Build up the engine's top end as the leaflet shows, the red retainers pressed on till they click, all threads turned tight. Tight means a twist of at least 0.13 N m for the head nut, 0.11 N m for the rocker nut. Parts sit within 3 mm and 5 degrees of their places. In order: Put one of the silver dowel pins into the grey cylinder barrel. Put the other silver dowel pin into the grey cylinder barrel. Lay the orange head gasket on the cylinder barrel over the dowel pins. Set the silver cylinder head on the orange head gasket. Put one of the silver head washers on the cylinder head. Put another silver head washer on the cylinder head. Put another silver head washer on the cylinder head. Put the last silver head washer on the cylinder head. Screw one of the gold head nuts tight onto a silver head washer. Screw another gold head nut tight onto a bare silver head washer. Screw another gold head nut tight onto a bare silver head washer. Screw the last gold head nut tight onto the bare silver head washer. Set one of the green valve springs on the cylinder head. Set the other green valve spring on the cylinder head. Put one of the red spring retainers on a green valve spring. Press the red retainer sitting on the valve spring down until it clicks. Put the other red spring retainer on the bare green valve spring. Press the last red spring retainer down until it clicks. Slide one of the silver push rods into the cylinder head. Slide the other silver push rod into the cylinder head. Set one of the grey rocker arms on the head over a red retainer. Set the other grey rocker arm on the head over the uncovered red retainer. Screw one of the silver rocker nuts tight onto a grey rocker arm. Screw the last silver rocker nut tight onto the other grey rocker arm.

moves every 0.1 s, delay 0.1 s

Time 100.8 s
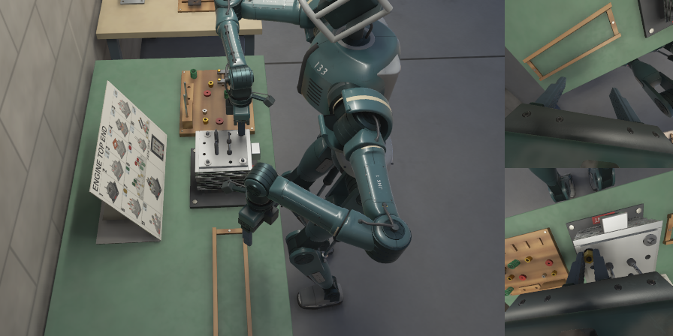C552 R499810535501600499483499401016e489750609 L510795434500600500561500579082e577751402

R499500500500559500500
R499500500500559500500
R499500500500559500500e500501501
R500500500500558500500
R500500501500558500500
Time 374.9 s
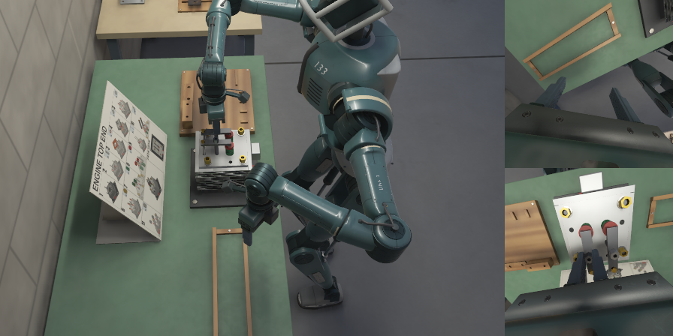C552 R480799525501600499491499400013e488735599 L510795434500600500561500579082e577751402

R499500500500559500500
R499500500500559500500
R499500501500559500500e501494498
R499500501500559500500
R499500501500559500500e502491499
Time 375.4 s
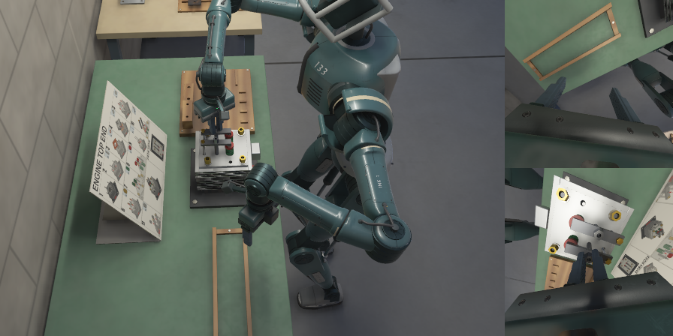C552 R480799525501600499408501462013e488732598 L510795434500600500561500579082e577751402

R499500501500559500500
R500500501500560500500e502490499
R500500502500559500500
R500500502500559500500e502491498
R500500502500559500500
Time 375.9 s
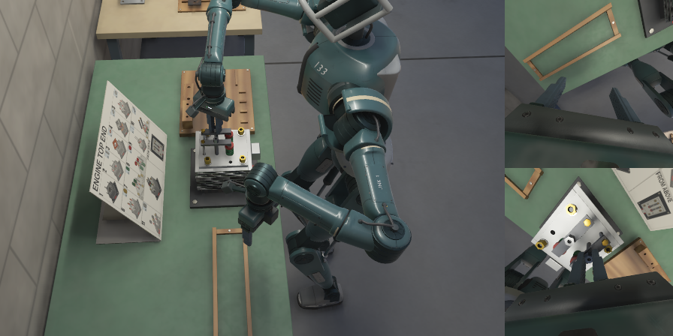C552 R480799525501600499423501564013e489727597 L509795434500600500561500579082e577750402

R500500501500559500500e503489498
R501500501500558500500
R501500501500559500500e504488497
R501500501500559500500
R501500501499559500500e504488497
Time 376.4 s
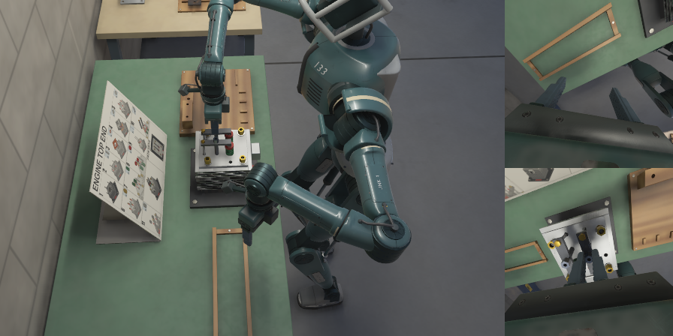C552 R480799525501600499521501598013e491722596 L510795434500600500561500579082e577751402

R501500501499559500500
R501500500500559500500e505486495
R501500500500555500510
R500500500499535500500
hold
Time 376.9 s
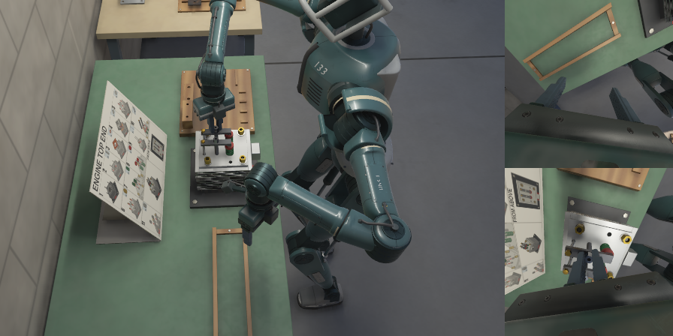C552 R480799525501600499595500532021e493716594 L510795434500600500561500579082e577750402

R499499501500502500500
R500499500
hold
hold
hold
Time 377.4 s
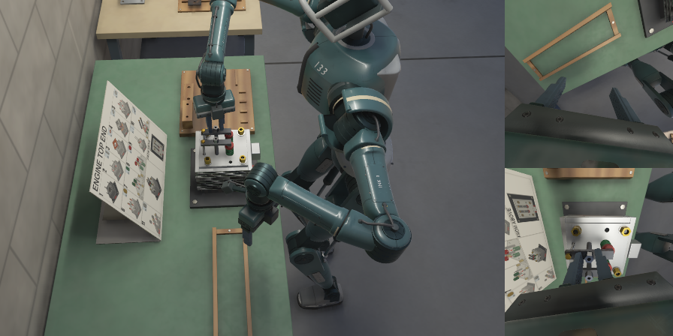C552 R480799525501600499596500527023e493716594 L510795434500600500561500579082e577750402

R500500500500477500500e499503501
R500501500500453500500
R499501500500444500500
R499500500500443500500e496511504
R500500499500443500500
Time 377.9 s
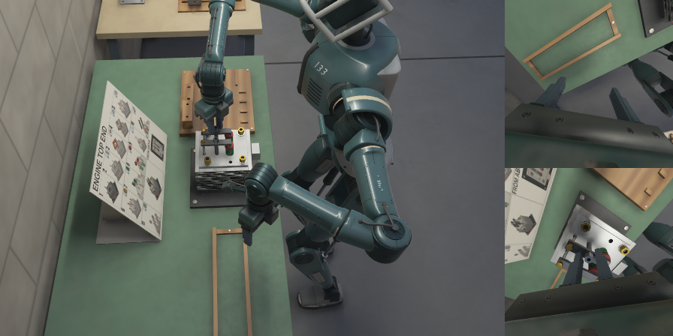C552 R480799525501600498552501586023e492720596 L510795434500600500561500579082e577751402

R501500499501444500500
R500500499500444500500
R500500500500443500500e497509503
R500500500500444500500
R501500499500443500500
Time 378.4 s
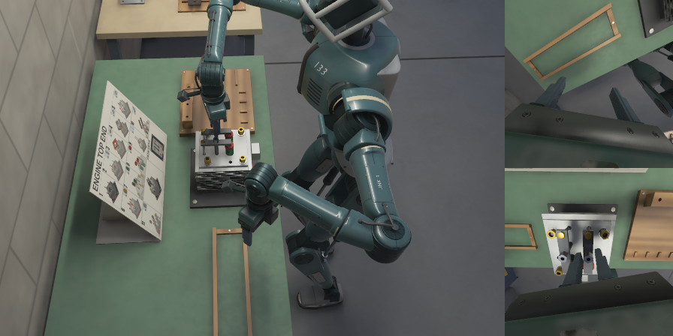C552 R480799525501600499452502588023e490726597 L509795434500600500561500579082e577750402

R500501500500444500500e498509501
R500500500500443501500
R501500500500443501500e499505501
R501500500500443500500
R501500500501445500500
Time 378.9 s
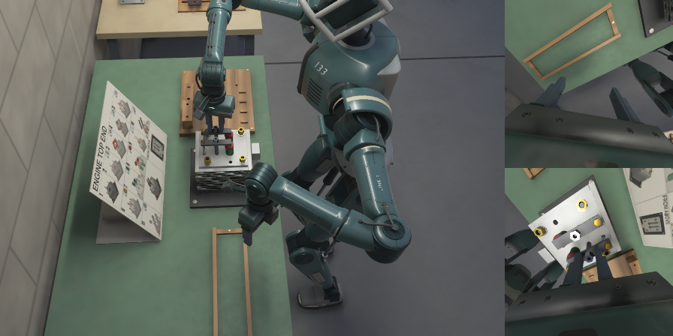C552 R480799525501600499400501502023e489730598 L510795434500600500561500579082e577751402

R500501500501443500500e499505500
R501500500500443500500
R500500500500444500500
R500500500500444500500
R500500500500447500492e499505500
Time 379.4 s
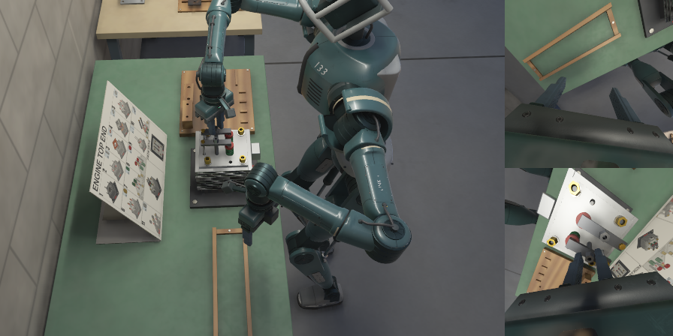C552 R480799525501600499448500414023e488735599 L510795434500600500561500579082e577751402

R501500501500467500500
R501500500500488500500
R500500500500498500493
hold
hold
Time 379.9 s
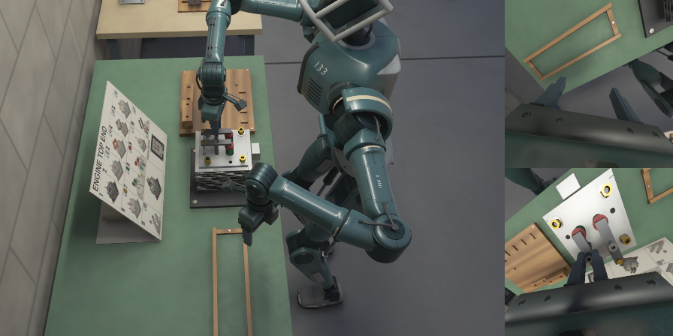C552 R480799525501600499476500403013e488735599 L510795434500600500561500579082e577750402

R500500500500504500500
R500500500500523500494
R500500500500543500500e501494499
R500500500500553500500
R499500500500555500500
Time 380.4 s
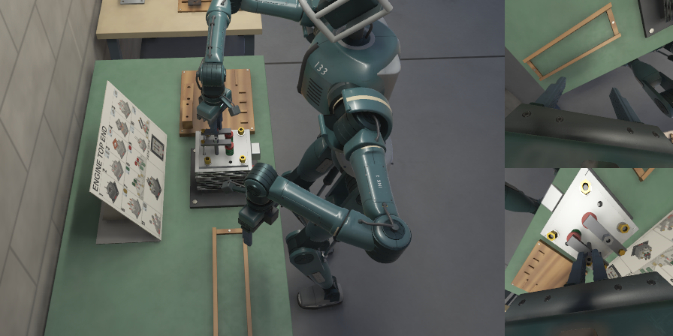C552 R480799525501600499430500429013e488733599 L510795434500600500561500579082e577751402

R499500500500554500500e501494498
R499500501500555500500
R500500501500555500500e502491499
R500500501500556500500
R500500501500555500500e502491499
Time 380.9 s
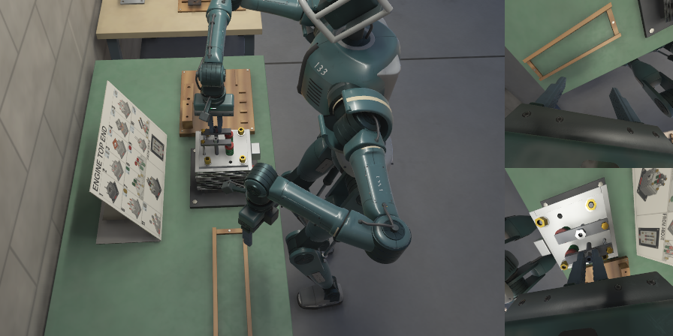C552 R480799525501600499403501522013e489730598 L510795434500600500561500579082e577751402

R500500501500555500500
R500500501500556500500
R500500501500555500500e502492499
R500500501500555500500
R500500501500555500500e503489498
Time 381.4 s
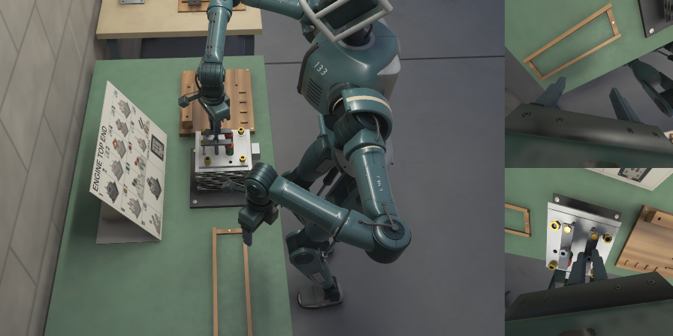C552 R480799525501600499468501595013e490726597 L510795434500600500561500579082e577751402

R500500501499555500500
R500500501499554500500e504488498
R500500501500555500500
R501500501500556500500
R501500501500555500500e504488496
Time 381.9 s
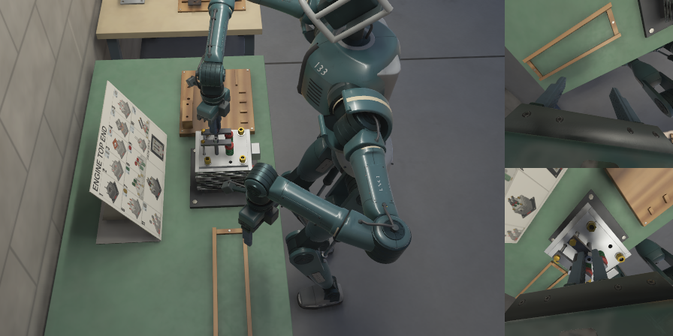C552 R480799525501600499565500576013e492720595 L510795434500600500561500579082e577751402

R500500501500550500500
R500500500500533500500
R500500500
hold
hold
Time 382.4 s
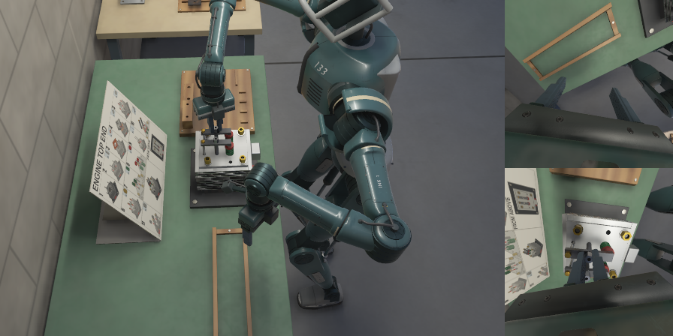C552 R480799525501600499592499538013e493717594 L510795434500600500561500579082e577751402

R500500500499501501510
hold
hold
hold
R500496500
R500488500
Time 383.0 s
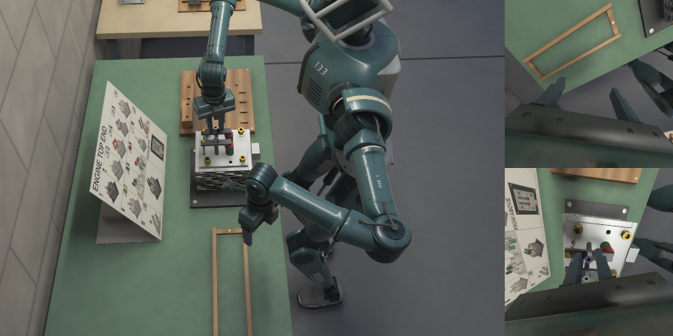C552 R480799525500600499593500537023e493717595 L510795434500600500561500579082e577751402

R503479497500500500540
R508472491501500500540e507485495
R513467485501500500540e509482489
R518461480500500500540e511479486
R521459478500500500535
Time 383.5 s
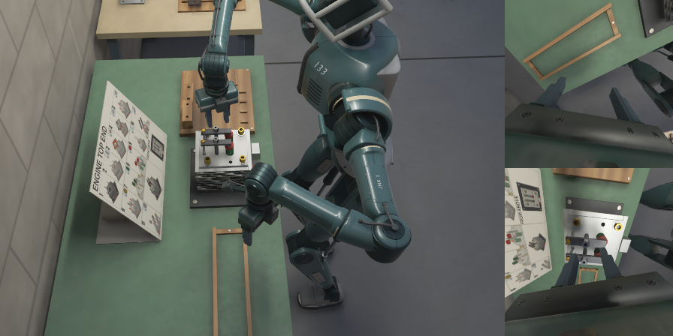C552 R484785521500600499593500537049e497709591 L510795434500600500561500579082e577751402

R521460478
R520466479
R518472481
R514481484
R510491488
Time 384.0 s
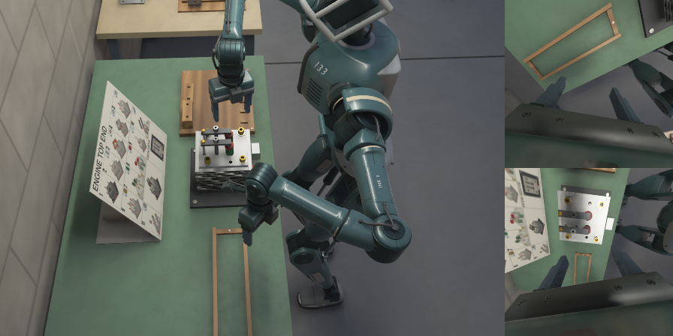C552 R494767510500600500593500537080e502701583 L510795434500600500561500579082e577750402

R507498493
R503500497
hold
hold
hold
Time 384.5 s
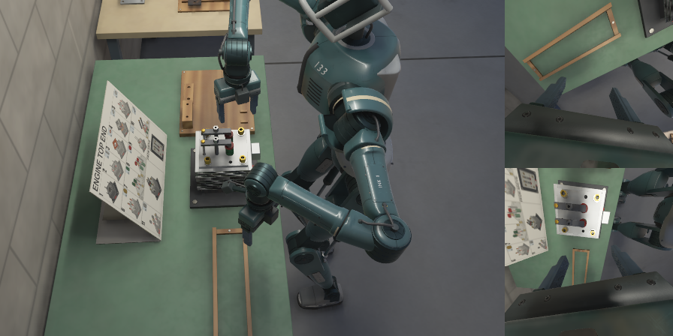C552 R497765507500600499593500537080e503701581 L510795434500600500561500579082e577750402

hold
hold
hold
hold
hold
